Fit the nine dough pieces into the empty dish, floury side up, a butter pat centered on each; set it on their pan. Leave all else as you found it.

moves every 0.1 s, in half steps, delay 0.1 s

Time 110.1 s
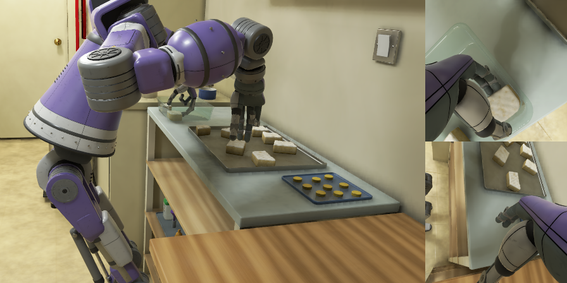C517 R519567484493597475526526593096t515488623i523606624m506606625r490540566e459533436 L468598681444581485422441479057t515489624i524417625m507417626r490459566e407518679

L503472502503500488500
L502454497507500476500
L510436483510500464500e471384478
L525430462510500460500
L550452432507500469500i501500500
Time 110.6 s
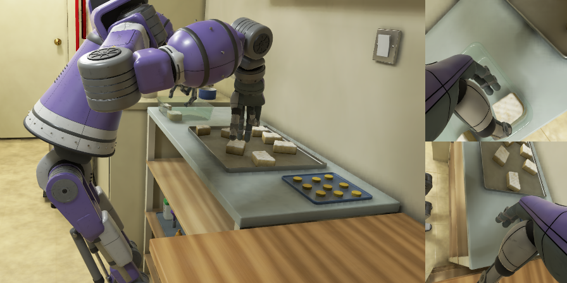C517 R519567484493596475526526593096t515488623i523606624m506606625r490540566e459533436 L471587679461592490412460476056t514489624i523418625m507417626r490459566e403501677

L573484409503500483500
L588500396502500489500
L586502400502498489500
L584498394503498488500e580694499
L582498395503500490500e606670480
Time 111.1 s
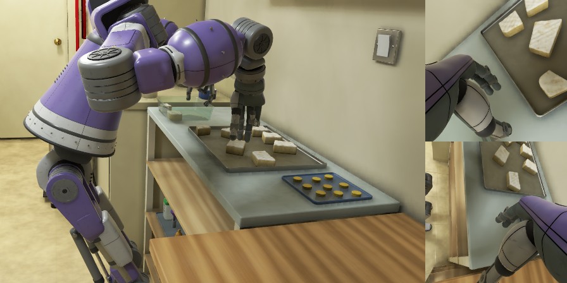C517 R519567484493596475526526593096t515488623i523606624m506606625r490540566e459533436 L494583651477597493406476474056t514489624i524418626m507417626r490459566e413531679

L581498392503500490500
L580500387503500490500
L576500385503500490500
L571500386503500490500
L567500384502502489500
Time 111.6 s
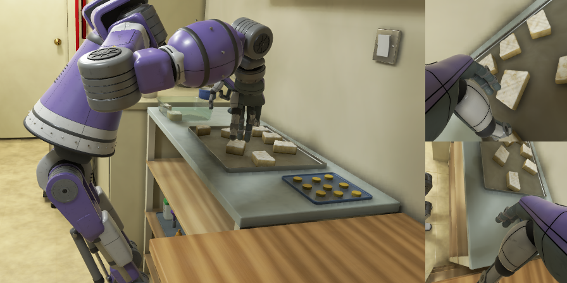C517 R519567484493596475526526593096t515488623i523606624m506606625r490540566e459533436 L514583624485599496405484473056t514489624i524418626m507417626r490459566e441556669

L564500382502502489500
L560500380502500489500
L561500376503500490500e595514408
L558500376503500490500e586504407
L555502377503500488500e576496405
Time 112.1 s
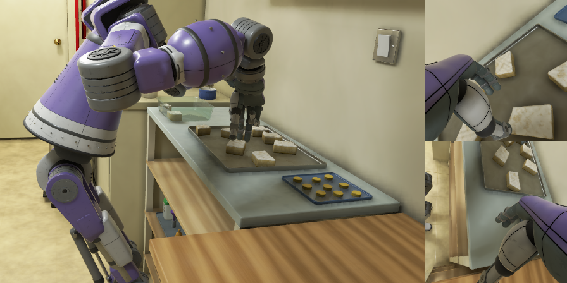C517 R519567484493596475526526593096t515488623i523606624m506606625r490540566e459533436 L533583588494600499404494473056t514489624i524418626m507417626r490459566e475565640

L549512383502500489500e566484418
L545522390500500493500e555482421
L534528416
L525526443
L512518472
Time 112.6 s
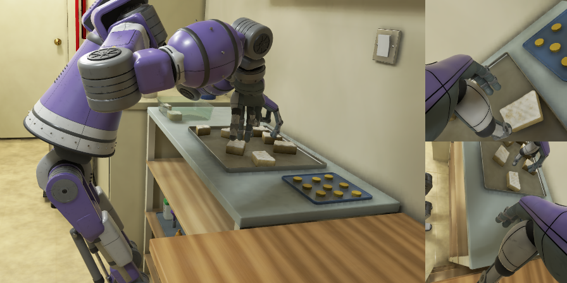C517 R519567484493596475526526593096t515488623i523606624m506606625r490540566e459533436 L544588563500600500404500472056t514489624i524418626m507417626r490459566e487563620

hold
hold
hold
hold
hold
L500524500t501503500i500497500m500497500
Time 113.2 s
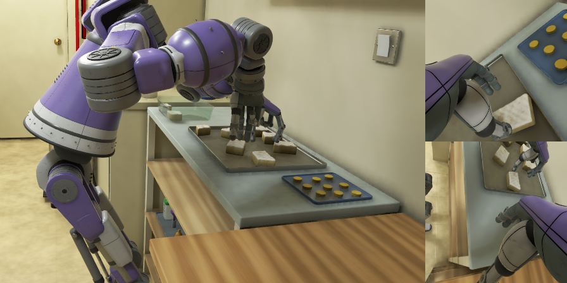C517 R519567484493597475526526593096t515488623i523606624m506606625r490540566e459533436 L544589562500600500404500472056t514489624i524418626m507417626r490459566e487563619

L499548502
L501554503
L500548500t500501500
L501536498
L500528500e495504504
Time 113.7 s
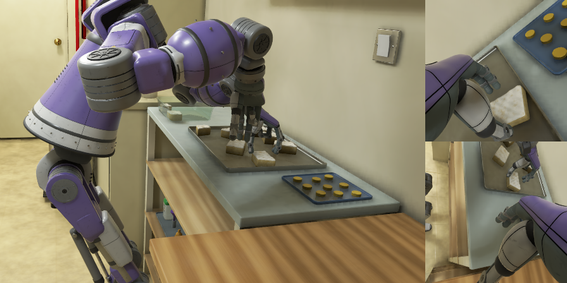C517 R519567484493597475526526593096t515488623i523606624m506606625r490540566e459533436 L544601562500600500404500472062t515492624i524415626m507415626r490459566e483568619

L500514500
hold
L500500500
hold
Lt500497500i500503500m500503500
Lt500495500i500505500m500505500
Lt500495500m500505500
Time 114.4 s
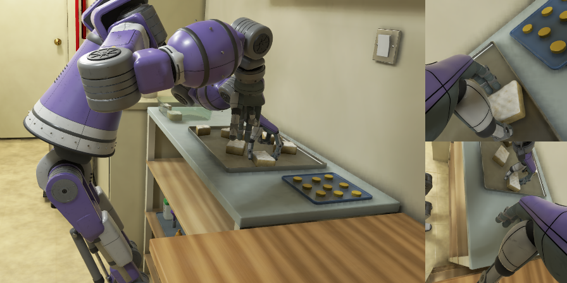C517 R519567484493597475526526593096t515488623i523606624m506606625r490540566e459533436 L545603562500600500404500473057t515490624i524418626m507417626r490459566e483568620

Lt500495500i500505500m500505500
Lt500496500i500505500m500505500
Lt500496500i500505500m500506500
Lt500496500i500506500m500506500
Lt500498500i499501500m500501500
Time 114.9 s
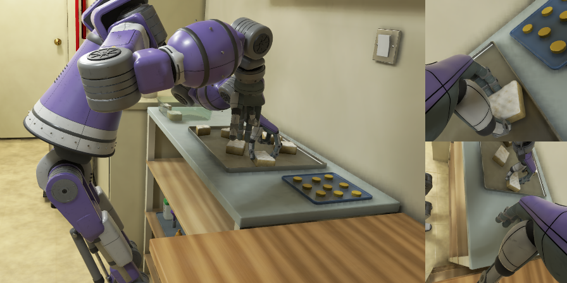C517 R519567484493597475526526593096t515488623i523606624m506606625r490540566e459533436 L545603562500600500404500473046t515486625i524424626m507424626r490459566e483568620

Lt500492499i499503499m500503498r500500499
Lt501486498i499505499m499505498r500500497
Lt501485498i499506499m499506498
Lt501485498i500508499m500508499r500500497
Lr500500497
Lm500508498
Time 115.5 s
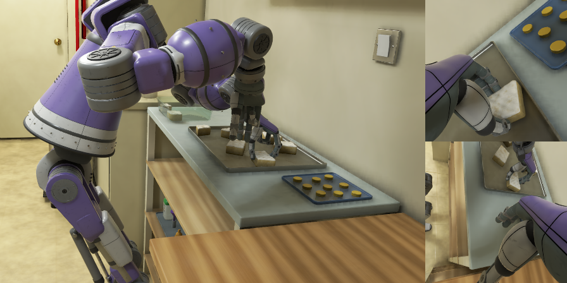C517 R519567484493597475526526593096t515488623i523606624m506606625r490540566e459533436 L544603562500600500404500473044t515484624i524424625m507424626r490459562e483568620

Li499508499r500500497
L500496500
L500472500t500485498r500499497
L501442503
L496414514
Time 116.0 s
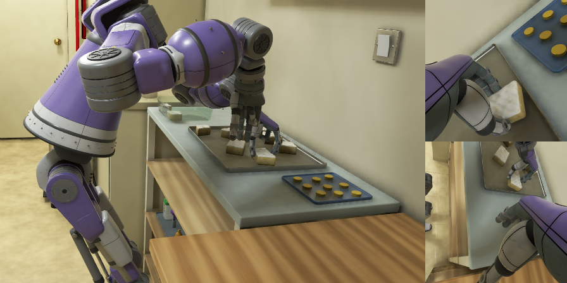C517 R519567484493597475526526593096t515488623i523606624m506606625r490540566e459533436 L545597562500600499404500472044t515484624i524425625m506425625r490459558e484566620

L492402533m500507498r500499498
L483436571502498501500e500470563
L476476607502496501500e478472603
L471496622500496500500e454482612
L467502625500496500500e434492605
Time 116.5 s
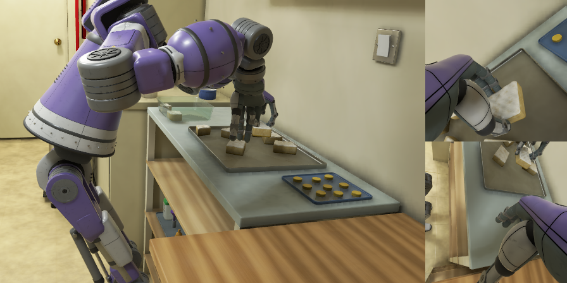C517 R519567484493597475526526593096t515488623i523606624m506606625r490540566e459533436 L540584583500600500404500471044t515484624i524425625m507425625r490458556e481559639

L463502624500494500500e424492599
L460504621e418486590
L456502623502496501500e407478589
L453500621502496501500e400470580
L448502618499494502500e392470571
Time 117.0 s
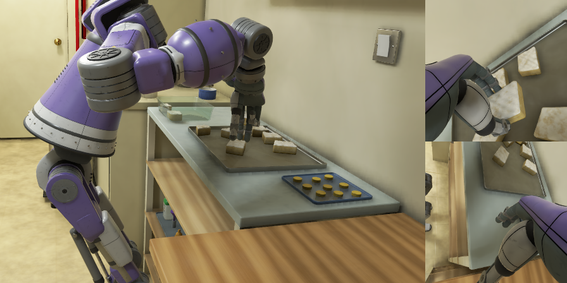C517 R519567484493597475526526593096t515488623i523606624m506606625r490540566e459533436 L528584616501600500406501467044t515484624i524425625m507425625r490458556e457555664

L444502616500494500500e383464563
L440502611502496501500t502484497r500499500
L437502609502496501500
L433502607500496500500
L429502607500494500500
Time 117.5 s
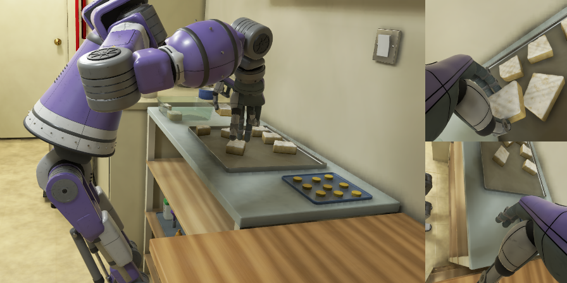C517 R519567484493597475526526593096t515488623i523606624m506606625r490540566e459533436 L512585647500600500407500463044t516484624i524425625m507425625r490457556e424539678

L423500601
L421500597500496500500
L417500599500494500500
L415502598e439376473
L414500593499496502500e450398467
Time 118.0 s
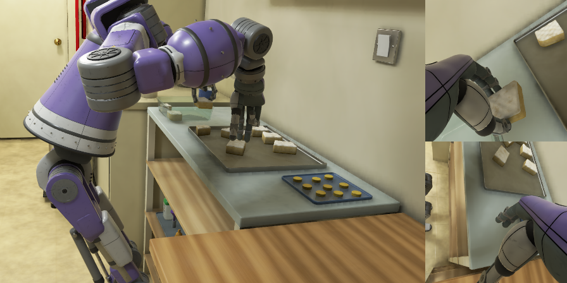C517 R519567484493597475526526593096t515488623i523606624m506606625r490540566e459533436 L492585671500600500409500459044t516484624i524425625m507425625r490457556e404510678

L413500595500496500500
L414502588500496500500
L418502582500496500500
L436498564500496500500
L455500543
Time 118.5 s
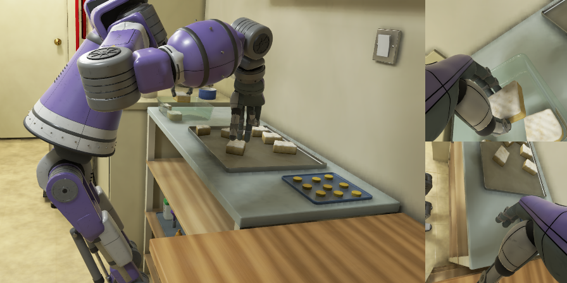C517 R519567484493597475526526593096t515488623i523606624m506606625r490540566e459532436 L468585696500600500410500456044t516484624i524425625m507425625r490457556e395486669

L477500523
L493500508
hold
Lt500485498
hold
hold
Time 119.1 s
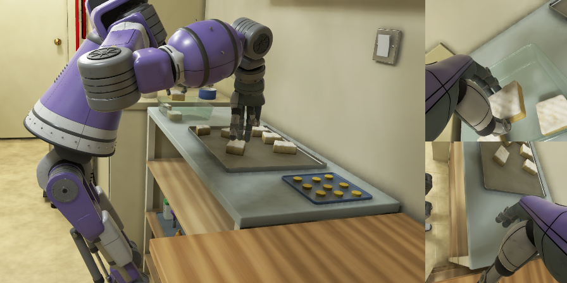C517 R519567484493597475526526593096t515488623i523606624m506606625r490540566e459532436 L465586699500600500410500455044t516484624i524425625m507425625r490457556e396484669

L499520502
L501542503
L501552503
L501552503
L502546501
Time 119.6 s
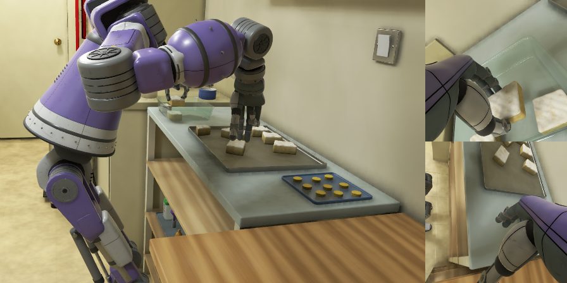C517 R519567484493597475526526593096t515488623i523606624m506606625r490540566e459532436 L465593699500600500410500456044t515484624i524425625m507425625r490457556e395492671

L503538499
L500528500
L500522500
L500510500
hold
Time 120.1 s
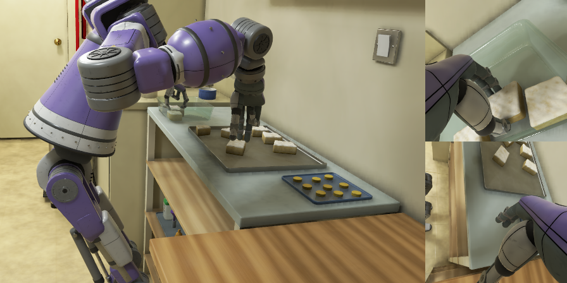C517 R519567484493597475526526593096t515488623i523606624m506606625r490540566e459532436 L465603700500600500410500456044t515484624i524425625m507425625r490457556e394502673

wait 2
L500502500t501492499i500503499m500503499
Lt501500500i500500501m500501500
Lt500501500i500499500m500499500
Lt500502500i500499500m500499500
Lt500502500i500498500m500498500
Lt500503500i500497500m500497500
Lt500504500i500495500m500495500r500502504
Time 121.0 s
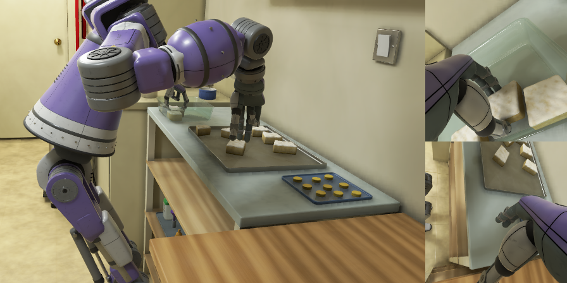C517 R519567484493597475526526593096t515488623i523606624m506606625r490540566e459532436 L466603699500600500410500456050t515487624i524422626m507422625r490457556e394502673

Lt500502500r500503506
Lr500503507
Lt500499500r500501506
L499498502497500505500r500500504
L501494503493498515500e528478508
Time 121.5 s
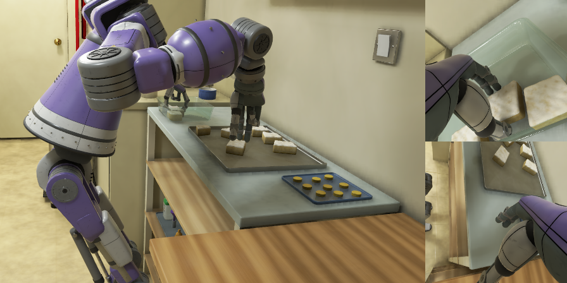C517 R519567484493597475526526593096t515488623i523606624m506606625r490540566e459532436 L465603700499600499410498455056t515489624i524418626m507418625r490460565e395501674

L504494505489498522500r500500501
L508492502485500528500r500500501
L508492502485500533500
L505490499481502535500
L499490497480502537500
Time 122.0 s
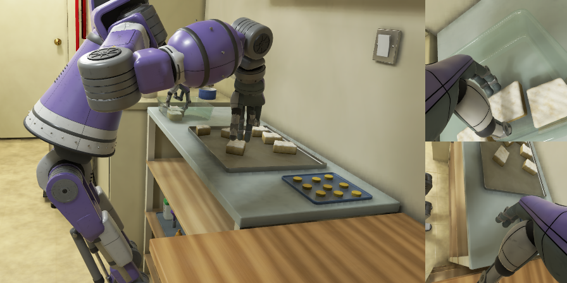C517 R519567484493596475526526593096t515488623i523606624m506606625r490540566e459533436 L466601700475596488414472456056t515489624i524418626m507418625r490460566e404498676

L497492498479500539500
L494494499480500537500
L484496495487500525500
L479496492493500515500
L484498492
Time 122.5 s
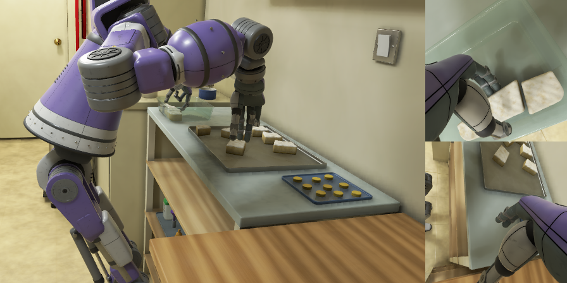C517 R519567484493597475526526593096t515488623i523606624m506606625r490540566e459533436 L462599698449582474427442464056t515489624i524418626m507418625r490460566e406513679

hold
hold
Lt501500500m499501500
L499500502
L503496502
L505488503501500498500i499501500
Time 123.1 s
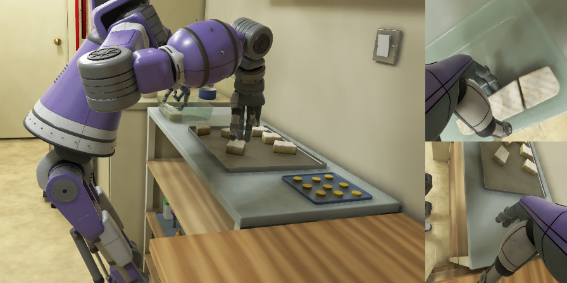C517 R519567484493597475526526593096t515488623i523606624m506606625r490540566e459533436 L462598698448581474427441464056t515489624i524417626m506417625r490460566e406513679

L504472500506500490500
L502454497512502479500
L508436484515504467500
L521430468516510461500i501500500
L548450440513520466500
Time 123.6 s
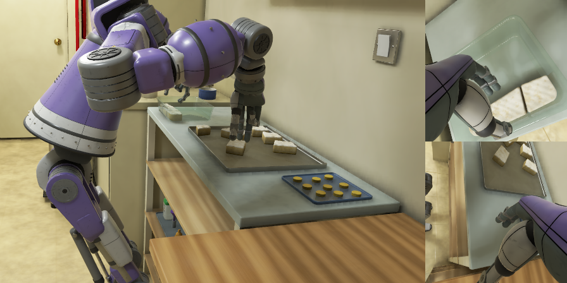C517 R519567484493597475526526593096t515488623i523606624m506606625r490540566e459533436 L465586695466593485415463462055t515489624i523418626m506418625r490460566e403489674

L573480413507530476500e498502499
L587498403503536483500
L591500399503538483500
L588500401502536485500
L587500403500536484500
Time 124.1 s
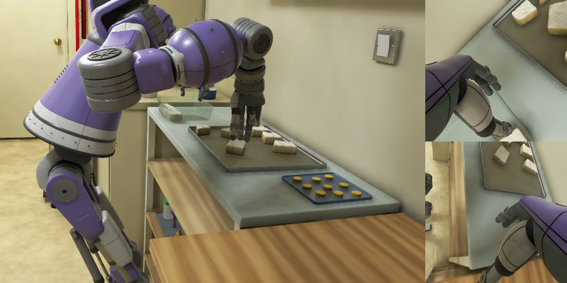C517 R519567484493596475526526593096t515488623i523606624m506606625r490540566e459533436 L485583673480598498403480487055t515488624i524418626m506418625r490460566e404495676

L588500404500536484500e531688514
L588500404499538483500e555700494
L593498400499538483500e582668479
L590502400498536485500
L587510405496536488500
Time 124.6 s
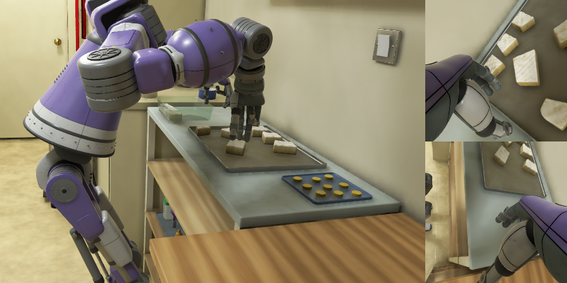C517 R519567484493596475526526593096t515488623i523606624m506606625r490540566e459533436 L513583644496600502403496524055t515488624i524418626m506418625r490460566e422546675

L579522412496534491500
L562528432499526495500
L541526455499516497500
L521516477498508499500
L507506492
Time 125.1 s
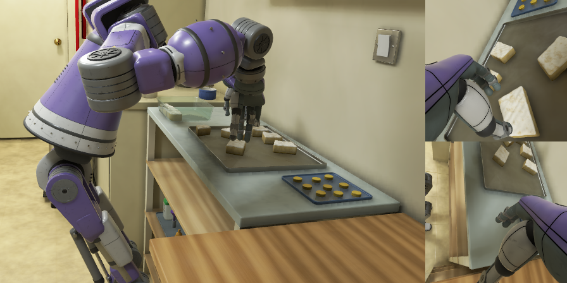C517 R519567484493596475526526593096t515488623i523606624m506606625r490540566e459533436 L527589628500600500410500544055t515488624i524418626m506418625r490460566e440558668

hold
hold
L499510502t500503500i500497500m500497500
L499522502t500508500i500492500m500492500
L499526502t500514500i500487500m500487500
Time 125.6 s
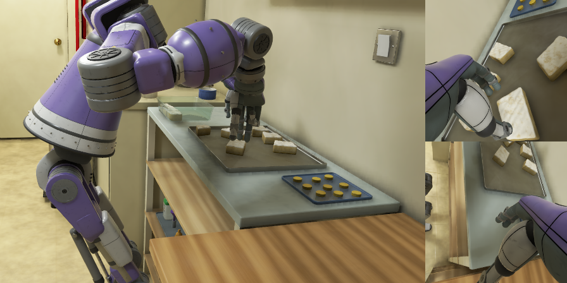C517 R519567484493597475526526593096t515488623i523606624m506606625r490540566e459533436 L527591628500600500410500544062t515491624i524415626m506415625r490460566e439559667

L498526499t500517500i500484500m500484500
L498526499t500514499i499489500m500486500
L500524500i500493499
L502524501i500497499
L500526500
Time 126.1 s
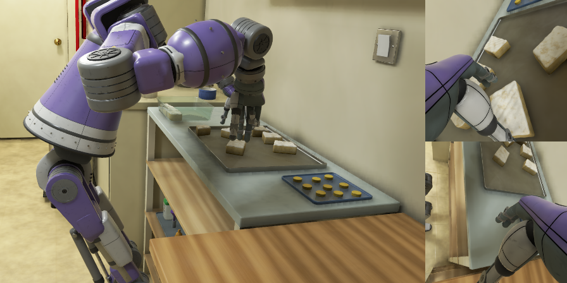C517 R519567484493597475526526593096t515488623i523606624m506606625r490540566e459533436 L527598628500600500410500544096t515509624i524398626m506397626r490460566e438561666

L500528500
L500524500
L500514500
L500506500
hold
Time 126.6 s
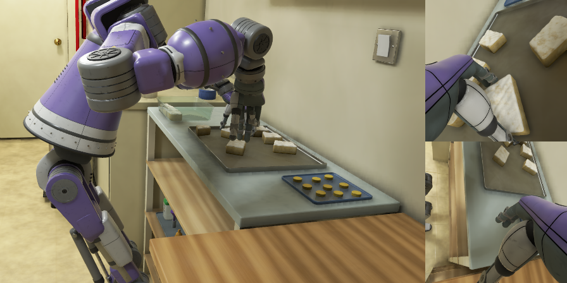C517 R519567484493597475526526593096t515488623i523606624m506606625r490540566e459533436 L527603628500600500410500544096t515510624i524398626m506396626r490460566e437563665

hold
Lt500494501i500500499m500502500
Lt500492501i500502500m500504500
Lm500504500
Lt500495500i500495499m500504500
Lt500501500m500504500
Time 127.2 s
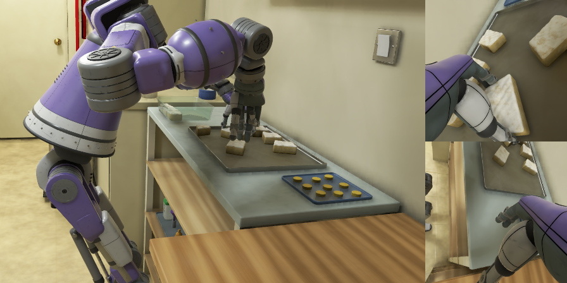C517 R519567484493597475526526593096t515488623i523606624m506606625r490540566e459533436 L527603628500600500410500544087t515504624i524402627m506401625r490460566e437563665

Lm500505500
Lm500505500
Lt500498500m501500500
Lt500492501i500501500m500501500r500500499
Lt500486502i500504501m500504500r500500497
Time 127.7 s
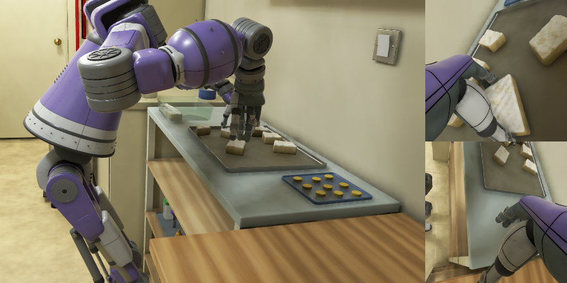C517 R519567484493597475526526593096t515488623i523606624m506606625r490540566e459533436 L527603628500600500410500544086t515503624i523399626m506404625r490460566e437563665

Lt500485501i500504501m500507500
Lr500500497
Lt501486501i500502501m500507500r500500497
Lm500508500
L500496500i500503501r500500497
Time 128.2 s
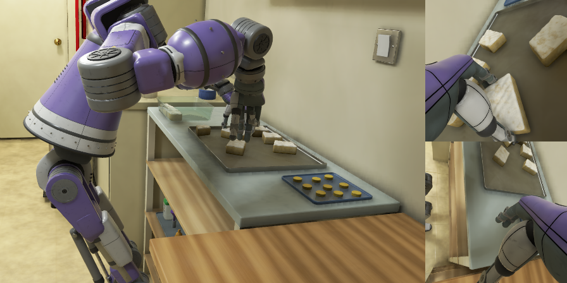C517 R519567484493597475526526593096t515488623i523606624m506606625r490540566e459533436 L527603628500600500410500544082t515500625i523401627m506404625r490460561e437563665

L500474500
L500446500t500488501i500504501r500499497
L496416507500492500500
L491404518500484500500t499491500i500503500m500508499r500499498
L483434532500470500500t500493499i500502500m500504500r500499498
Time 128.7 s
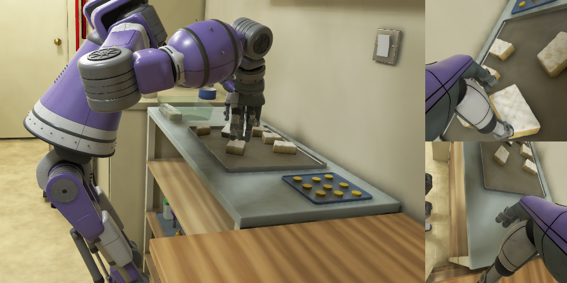C517 R519567484493597475526526593096t515488623i523606624m506606625r490540566e459533436 L526587630500600500408500539064t516488626i523406628m506412625r490459557e438557669

L478472545500456500500t500495499i500502499m500503500
L474494552500450500500t500507499i501491497m500504500r500502509
L473500553500450500500t499503499i501490497m500505500r500502510
L473504553499450502500t499499499i501490497m500505500
L475504550499450502500t500497500i500494498m500505500
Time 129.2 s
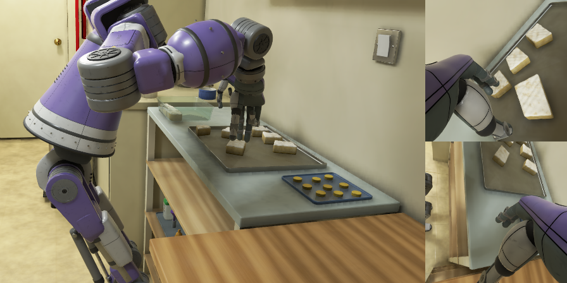C517 R519567484493597475526526593096t515488623i523606624m506606625r490540566e459533436 L519584643500600500400500495061t515488624i523406628m506418625r490460565e428553672

L474502552502450501500t500496500i500495498m500505500
L474500552502450501500t500496500m500505500
L474502552500450500500i501491498m500505500
L474504552500450500500t500497500m500505500
L474502552502450501500t500497500m500505500
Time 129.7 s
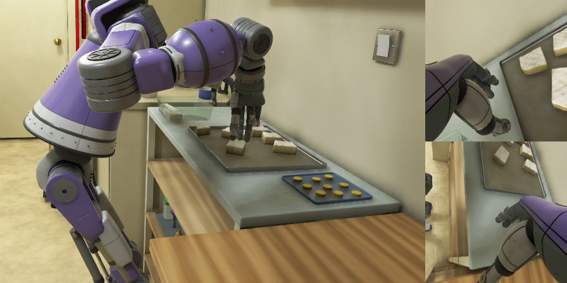C517 R519567484493597475526526593096t515488623i523606624m506606625r490540566e459533436 L513584656501600499411500454054t515483624i524402627m506425625r490460566e422552672

L474502552502450501500t500497500i500496499m500505500
L474502552502450501500t500497500m500505500
L474502552500450500500t500497500m500505500
L474502552500450500500m500505500
L474502552501450503500t500497500m500505500
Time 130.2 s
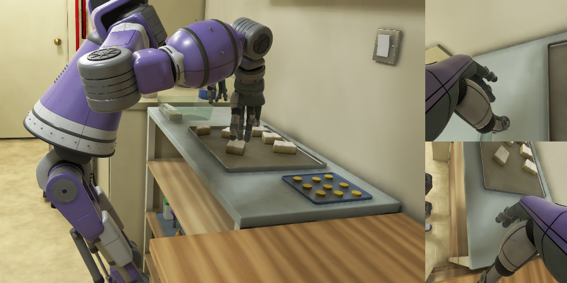C517 R519567484493597475526526593096t515488623i523606624m506606625r490540566e459533436 L505585672501600500446500416048t515479624i524396625m506434625r490460566e420553672

L474502552502450501500m500505500e507502500
L475502550500450500500t500497500m500505500
L474502552500450500500t500497500m500505500
L474502552500450500500t500497500m500505500
L474502552501450503500t500497500m500505500
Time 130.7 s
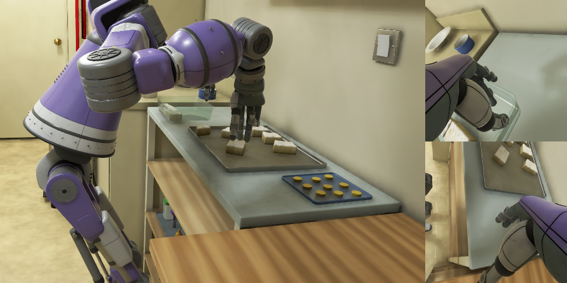C517 R519567484493597475526526593096t515488623i523606624m506606625r490540566e459533436 L498585686501600500491500400040t515475625i524396625m506442625r490460566e422554671

L474502552501450503500t500497500m500505500
L474502552502450501500t500497500m500505500e517494503
L475502553500450500500t500497500m500505500e509464520
L475502550500452500500t500497500e507444527
L476500548502454501500t499497500e508446526
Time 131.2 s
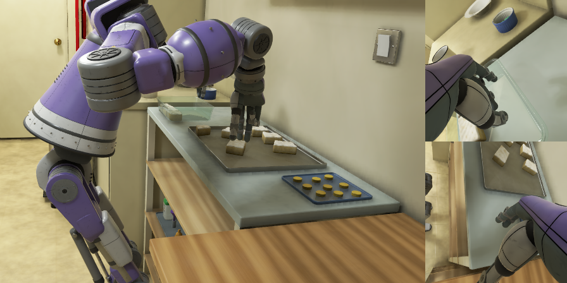C517 R519567484493597475526526593096t515488623i523606624m506606625r490540566e459533436 L491586700500600500537499407032t516470625i524396625m506449626r490460566e425549674

L479500539502464501500t499497500e508460519
L486500527500476500500t500497500e505476510
L492498514500486500500t500496500e504486505
Lt500496500
Lt500496500
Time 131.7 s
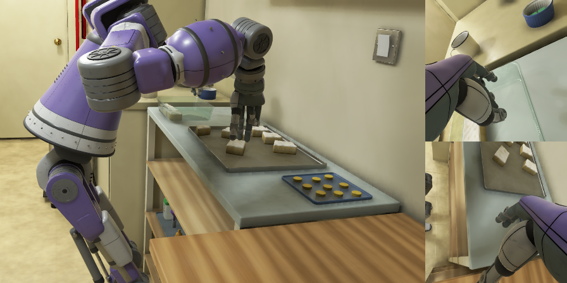C517 R519567484493597475526526593096t515488623i523606624m506606625r490540566e459533436 L487586706500600500555500417027t515466625i524396625m506450626r490460566e427542677

Lt500496500
Lt500496500
Lt500496500
Lt500496500
Lt500498499i500502500m500501499
